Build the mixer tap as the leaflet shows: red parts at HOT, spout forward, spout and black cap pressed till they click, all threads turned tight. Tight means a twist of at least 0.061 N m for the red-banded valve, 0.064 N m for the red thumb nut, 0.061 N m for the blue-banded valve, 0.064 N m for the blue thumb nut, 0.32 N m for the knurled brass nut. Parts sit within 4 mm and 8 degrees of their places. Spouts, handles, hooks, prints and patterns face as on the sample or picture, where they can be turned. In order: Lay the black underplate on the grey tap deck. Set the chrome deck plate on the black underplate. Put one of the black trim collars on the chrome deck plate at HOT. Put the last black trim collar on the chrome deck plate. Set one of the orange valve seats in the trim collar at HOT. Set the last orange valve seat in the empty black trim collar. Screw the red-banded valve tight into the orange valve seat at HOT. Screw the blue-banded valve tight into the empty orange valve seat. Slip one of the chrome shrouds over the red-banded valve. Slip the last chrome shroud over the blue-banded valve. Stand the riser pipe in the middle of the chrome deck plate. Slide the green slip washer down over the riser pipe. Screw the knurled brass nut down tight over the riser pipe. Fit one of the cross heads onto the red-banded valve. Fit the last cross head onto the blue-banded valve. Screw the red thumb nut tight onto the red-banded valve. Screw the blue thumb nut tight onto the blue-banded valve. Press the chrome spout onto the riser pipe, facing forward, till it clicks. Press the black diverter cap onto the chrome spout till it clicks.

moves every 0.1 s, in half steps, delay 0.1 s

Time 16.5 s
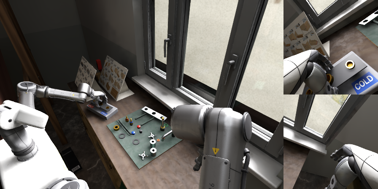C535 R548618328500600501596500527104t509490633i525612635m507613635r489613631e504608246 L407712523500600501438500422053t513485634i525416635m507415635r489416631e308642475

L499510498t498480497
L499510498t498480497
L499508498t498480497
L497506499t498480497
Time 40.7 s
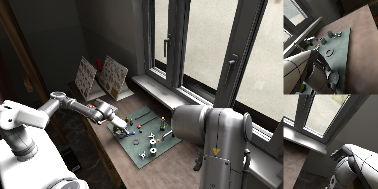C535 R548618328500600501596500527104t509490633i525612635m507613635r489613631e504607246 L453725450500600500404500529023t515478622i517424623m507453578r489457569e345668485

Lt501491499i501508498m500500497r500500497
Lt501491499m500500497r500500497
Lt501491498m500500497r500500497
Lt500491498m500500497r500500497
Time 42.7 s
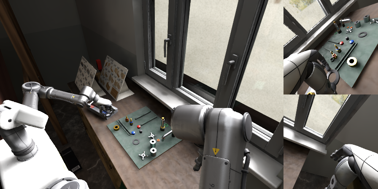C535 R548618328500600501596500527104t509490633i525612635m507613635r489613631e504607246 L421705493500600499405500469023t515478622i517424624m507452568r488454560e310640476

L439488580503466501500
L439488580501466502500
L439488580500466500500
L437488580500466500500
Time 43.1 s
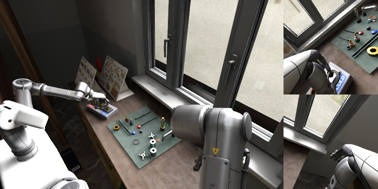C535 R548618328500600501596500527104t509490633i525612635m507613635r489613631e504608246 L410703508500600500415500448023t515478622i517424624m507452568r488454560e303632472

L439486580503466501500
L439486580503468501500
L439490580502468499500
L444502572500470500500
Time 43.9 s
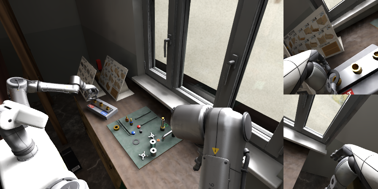C535 R548618328500600501596500527104t509490633i525612635m507613635r489613631e504608246 L388705537501600500442500418023t515478622i517424624m507452568r488454560e301632470

hold
hold
hold
hold
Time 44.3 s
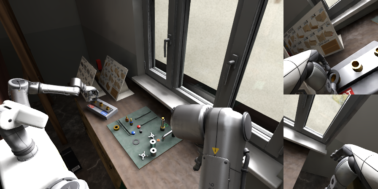C535 R548618328500600501596500527104t509490633i525612635m507613635r489613631e504608246 L388707538500600500442500418023t515478622i517424624m507452568r488454560e301632470

hold
L501498497
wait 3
L499500498
L499504498
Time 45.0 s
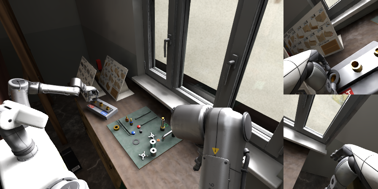C535 R548618328500600501596500527104t509490633i525612635m507613635r489613631e504608246 L388707537500600501442500418023t515478622i517424624m507452568r488454560e301633470

L498508496502500499500
L498510496
L499508498502500499500
L499508498
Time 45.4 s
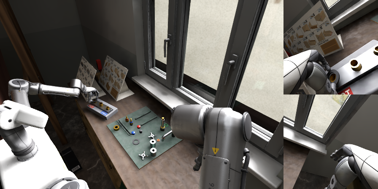C535 R547618328500600501596500527104t509490633i525612635m507613635r489613631e504608246 L388710537501600502442502418023t515478622i517424624m507452568r488454560e301634470

L499508498
L499508498t500492498i501509497m500499500
L499508498t500492498
L497508499t500492498
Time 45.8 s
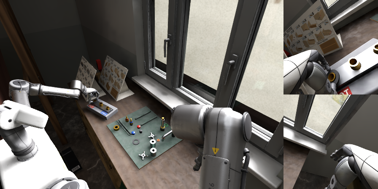C535 R548618328500600501596500527104t509490633i525612635m507613635r489613631e504608247 L389712537501600502442502418024t515478622i517424624m507451568r488454560e301635470

L497508499t500492498
L499506498t500492499
Lt500492499
Lt500492498
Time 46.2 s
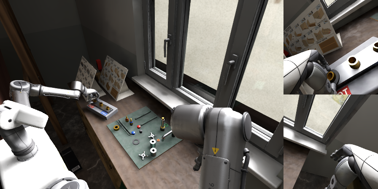C535 R548618328500600501596500527104t509490633i525612635m507613635r489613631e504608246 L389713537501600502442502418024t515478623i517424624m507451568r488454560e301636471

Lt500491498
Lt500493499i501507498
Lt500497499i500503499
Lt500501500i500499500
hold
Lt500502500
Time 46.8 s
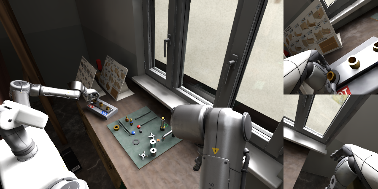C535 R548618328500600501596500527104t509490633i525612635m507613635r489613631e504608246 L388713537501600502442502418024t515478622i517424624m507451568r488454560e301636471

Lt499503500i499495500m500501504r500501504
Lt499504501i499494500m500501506r501503507
Lt500502500m500500506r501503507
Lm500500506r500501506
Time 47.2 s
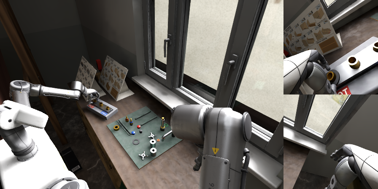C535 R548618328500600501596500527104t509490633i525612635m507613635r489613631e504608246 L388713537501600502442502418030t514482623i516418624m507452573r489456565e301636471

Lm500501506r500500504
Lm500501505r500500503
Lr500500502
hold
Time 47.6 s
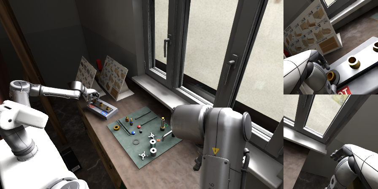C535 R548618328500600501596500527104t509490633i525612635m507613635r489613631e504608246 L388713537501600502442502418030t514482622i516417624m507453580r489457571e301636471

hold
L499494498
L499476498
L501456497
L515440481500506500500
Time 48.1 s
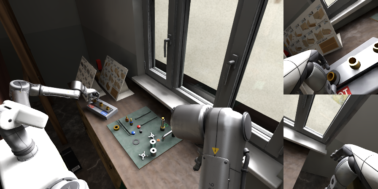C535 R547618328500600500596500527104t509490633i525612635m507613635r489613631e504608247 L388709537501600502443502418030t514482622i516417624m507453580r489457571e301633470

L533436463500514500500
L548460445500520500500
L564490430500526500500
L570506425498528501500e520518517
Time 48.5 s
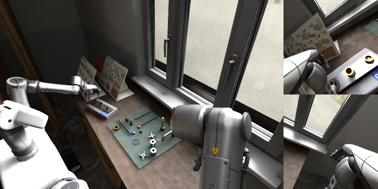C535 R548618328500600501596500527104t509490633i525612635m507613635r489613631e504608247 L399700526501600502431502427030t514482622i516417624m507453580r489457571e302631470

L570508425498528501500e526522521
L570508425500528500500e527536522
L567508424499528498500e531538522
L567510424497528499500
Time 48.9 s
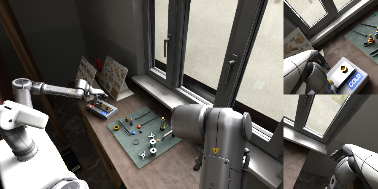C535 R548618328500600501596500527104t509490633i525612635m507613635r489613631e504608247 L414703510500600502418501443030t514482622i516417624m507453580r489457571e307637475

L570508425498528501500
L570508425500526500500
L570508425499526498500
L569508423499528498500
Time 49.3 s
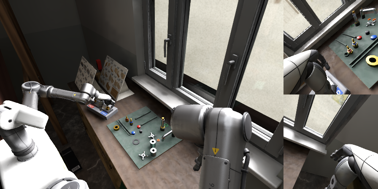C535 R548618328500600501596500527104t509490633i525612635m507613635r489613631e504608247 L428704495500600501409501459030t514482622i516417624m507453580r489457571e317647480

L569508423500528500500
L568508426498528501500
L567508424497528499500e574530519
L567508424499528498500
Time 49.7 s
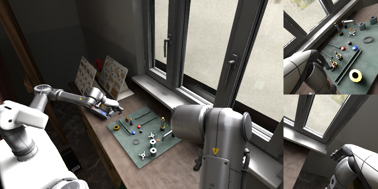C535 R548618328500600501596500527104t509490633i525612635m507613635r489613631e504608247 L444707479500600501402500479030t514482622i516417624m507453580r489457571e332655485

L568508426500528500500
L568508426500528500500
L568508426499526498500
L568508426499526498500
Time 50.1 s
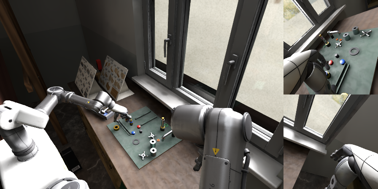C535 R548618328500600501596500527104t509490633i525612635m507613635r489613631e504608246 L459709462500600501400500501030t514482622i516417624m507453580r489457571e351662487

L568508426499528498500
L564506428500526500500
L562506431500524500500
L543514452499518498500
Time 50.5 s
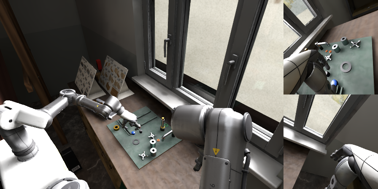C535 R548618328500600501596500527104t509490633i525612635m507613635r489613631e504608246 L476711445499600501403499523030t514482622i516417624m507453580r489457571e370666485

L522522473499510498500
L506516490499504498500
hold
hold
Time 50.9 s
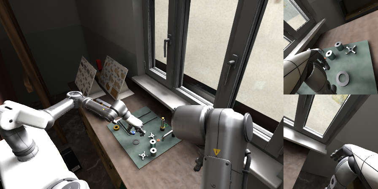C535 R548618328500600501596500527104t509490633i525612635m507613635r489613631e504608246 L479714441500600500404500527030t514482622i516417624m507453580r489457571e374669484

L497498499
hold
hold
L496500502
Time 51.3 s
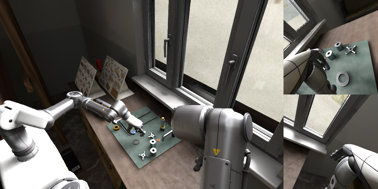C535 R548618328500600501596500527104t509490633i525612635m507613635r489613631e504608246 L479714441500600500404500527030t514482622i516417624m507453580r489457571e374669484

L495500503
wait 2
L497498499
hold
L496504493
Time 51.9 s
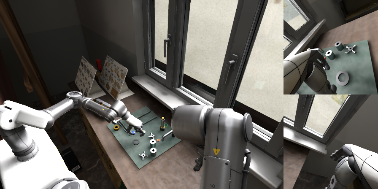C535 R548618328500600501596500527104t509490633i525612635m507613635r489613631e504608246 L479715441500600500404500527030t514482622i516417624m507453580r489457571e374669484

L493514481
L490524476
L493530481e504516494
L494532487e502514495
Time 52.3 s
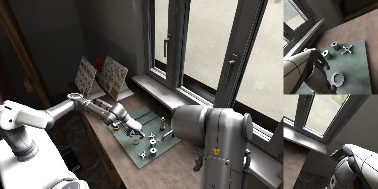C535 R548618328500600501596500527104t509490633i525612635m507613635r489613631e504608246 L478720437500600500404500527030t514482622i516417624m507453580r489457571e374672483

L495530494e499520494
L497522499e499518494
L498510501e501508497
Le502502499
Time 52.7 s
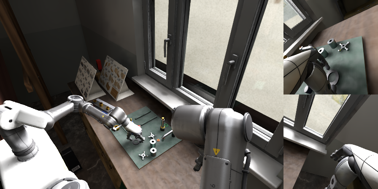C535 R548618328500600501596500527104t509490633i525612635m507613635r489613631e504608246 L478725436500600500404500527030t514482622i516417624m507453580r489457571e374675482

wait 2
Lt500497500i500503500
Lt501495500i501505500
L497498499
Li501505500
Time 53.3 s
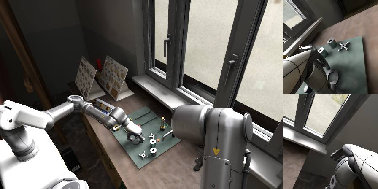C535 R548618328500600501596500527104t509490633i525612635m507613635r489613631e504608246 L478725436500600500404500527024t515478622i517421624m507453580r489457571e374675482

Lt499504500i500505500
Lt499502500i500502499
Lt500498499i501503498m500500498r500500499
Lt501492498i501507498m500500496r500500497
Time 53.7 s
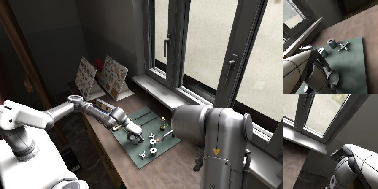C535 R548618328500600501596500527104t509490633i525612635m507613635r489613631e504608246 L478725436500600500404500527025t515480623i517425623m507453580r489457571e374675482

Lt501491498
Lt500494499i500506499m500500497r500500497
Lt500496499i500504499m500500497r500500497
Lm500500497r500500497
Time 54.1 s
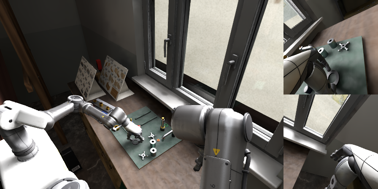C535 R548618328500600501596500527104t509490633i525612635m507613635r489613631e504608246 L478724436500600500404500527024t515479622i517425623m507453575r489456567e374675482

Lm500500497r500499497
Lt500496500
hold
hold
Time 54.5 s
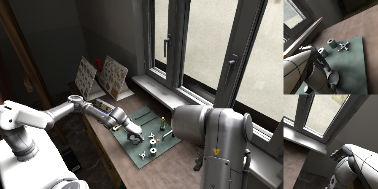C535 R548618328500600501596500527104t509490633i525612635m507613635r489613631e504608246 L478725436500600500404500527024t515479622i517425623m507453572r489456564e374675482

hold
hold
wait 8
L498486501
L496472502
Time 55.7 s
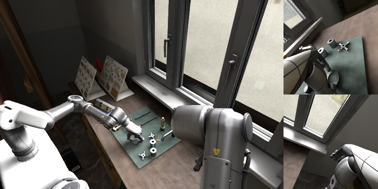C535 R548618328500600501596500527104t509490633i525612635m507613635r489613631e504608246 L478724436500600500404500527024t515479623i517425623m507453572r489456564e374675482

L487458511500496500500
L477450525500488500500
L459458552500478500500
L443472573500470500500
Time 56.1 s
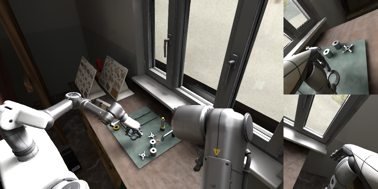C535 R548618328499600501596500527104t509490633i525612635m507613635r489613631e504608246 L471714445500600500401500515024t515479623i517425623m507453572r489456564e367669485

L435480584500464500500t500495499i501505498
L433480585500462500500t500494499i501506498m500500499r500499499
L435480584500464500500t500494499i501507498m500499498r500499498
L436482583500464500500t500493499m500499497r500499498
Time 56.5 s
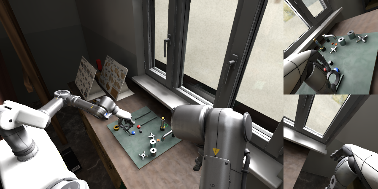C535 R548618328500600501596500527104t509490633i525612635m507613635r489613631e504608246 L459710461501600500400501491024t515479623i517425623m507452571r489455563e349665486

L436482583501464502500t500492498i501508497r500499498
L435480584501464502500t500491498m500500498r500499498
L435480584500464500500t500491498i501509497e436460492
L435480584500464500500t500491498
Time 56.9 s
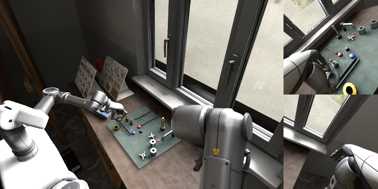C535 R548618328500600501596500527104t509490633i525612635m507613635r489613631e504608246 L445706480500600500407500464025t515479622i517425623m507452568r489454561e332657485

L436480583501464502500t500494499i501506498
L436482581501464502500t500494499
L436480581503464501500t500495499i501505498m500500501r500501501
L434482582503464501500t500495499m500500502r500501502
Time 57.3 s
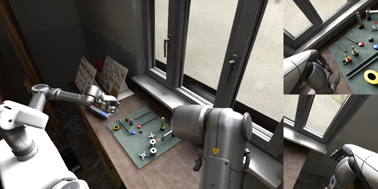C535 R548618328500600501596500527104t509490633i525612635m507613635r489613631e504608246 L431702498500600500420500440025t515479623i517425623m507452568r489454561e321650482

L439490580500464500500t500495499m500500503
L447504569500468500500t500495499i501505499r500500502
L465522542503480501500t500494499
L486536516t500493499i501506498m500500499r500500499
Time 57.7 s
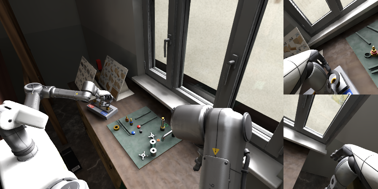C535 R548618328500600501596500527104t509490633i525612635m507613635r489613631e504608246 L420705513500600500436500424025t515479622i518425624m507452571r489454563e315647479

L496526502t500494499
L499508498500500500500t500496499i500505498r500500499
Lt500496499m500500501r500500501
Lt500496499r500500502
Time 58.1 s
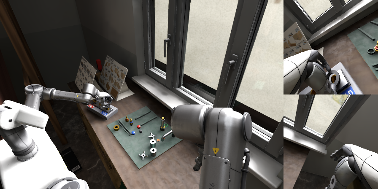C535 R548618328500600501596500527104t509490633i525612635m507613635r489613631e504608246 L420707513500600500436500423025t515480622i517425623m507452571r489454562e315649479

Lt500495499i501504499m500501502
hold
hold
L501498497
hold
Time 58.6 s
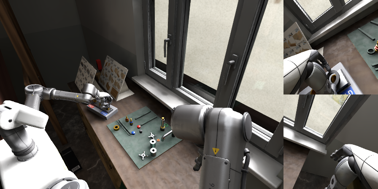C535 R548618328500600501596500527104t509490633i525612635m507613635r489613631e504608246 L420707513500600500436500423024t515479622i518425623m507453572r489454564e315649479

hold
L498498501
hold
L497500499
L500504500502500499500
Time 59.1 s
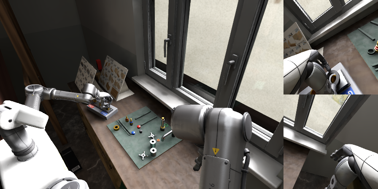C535 R548618328500600501596500527104t509490633i525612635m507613635r489613631e504608246 L420707513500600500436500424024t515479622i518425623m507453572r489454564e315649479

L500508500
L498510501503500501500
L498510501
L499510498500500500500
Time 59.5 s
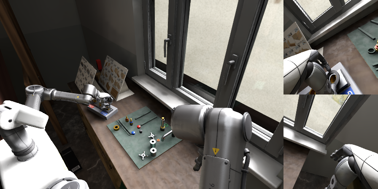C535 R548618328500600501596500527104t509490633i525612635m507613635r489613631e504608246 L420709513500600502436501424024t515479622i518425623m507453572r489454564e316651479

L499508498
L497508499
L497508499
L497510499e503504501
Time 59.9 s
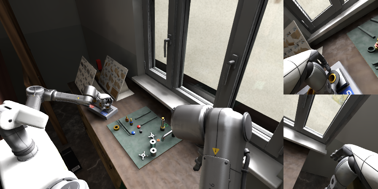C535 R548618328500600501596500527104t509490633i525612635m507613635r489613631e504608246 L420712513500600501436501424024t515479622i518425623m507453572r489454564e316652479

L498510501e505504502
L500506500e503504501
hold
hold
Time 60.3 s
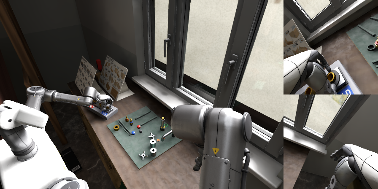C535 R548618328500600501596500527104t509490633i525612635m507613635r489613631e504607246 L420713513500600501436501424024t515479622i518425623m507453572r489454564e316652479

Lt500496500
Lt500498500i500502499
Lt500501500i500499500
hold
hold
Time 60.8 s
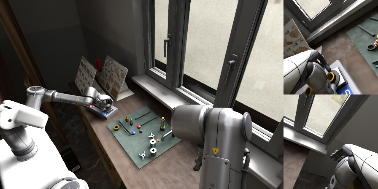C535 R548618328500600501596500527104t509490633i525612635m507613635r489613631e504607246 L420713513500600501436501424025t515480622i518425623m507453572r489454564e316652479

Lt499503501i499494500m500500503r500501503
Li499493500m500500505r500502505
Lt500502500m500500506r500501505
Lt500499499m500500505r500501504
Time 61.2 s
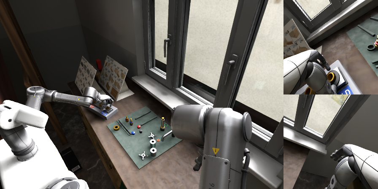C535 R548618328500600501596500527104t509490633i525612635m507613635r489613631e504607246 L420713513500600501436501424030t514482623i517419623m507453576r489456567e316652479

hold
Lr500500502
Lr500500501
L497496499
L502488495500498500500
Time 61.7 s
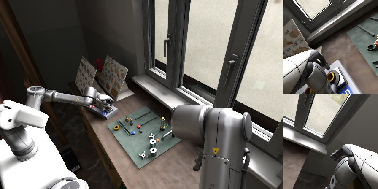C535 R548618328500600501596500527104t509490633i525612635m507613635r489613631e504607246 L420713513500600501436501424030t514481622i517417623m507453580r489456571e316652479

L512474487500496500500
L534472470500492500500
L561482447500484500500
L577490435500480500500
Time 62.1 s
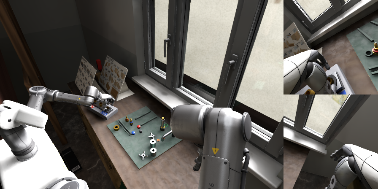C535 R547617328500600501596500527104t509490633i525612635m507613635r489613631e504607246 L428709507500600501441501419030t514481622i517417623m507453580r489456571e323656482

L581490430500480500500e606546523
L582490428500478500500e614542519
L582490428500478500500e623540513
L582492428500480500500
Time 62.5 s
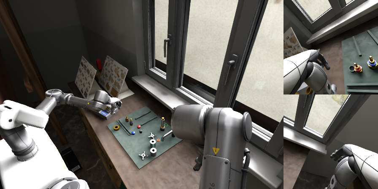C535 R548618328500600500596500527104t509490633i525612635m507613635r489613631e504608246 L446707492500600501455501411030t514481622i517417623m507453580r489456571e347665486

L582492428498480501500
L581490429498478501500e631516488
L581492429500478500500e628484488
L579492429500480500500e625452487
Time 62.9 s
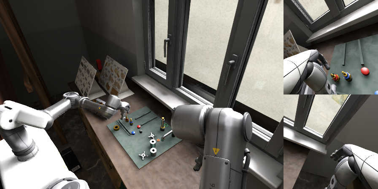C535 R548618328500600501596500527104t509490633i525612635m507613635r489613631e504608246 L467705474500600500473500404030t514481622i517417623m507453580r489456571e375668484

L581490429500480500500e624438480
L581488430500478500500e622434471
L580490431499478498500e619428461
L579490429499480498500e614430450
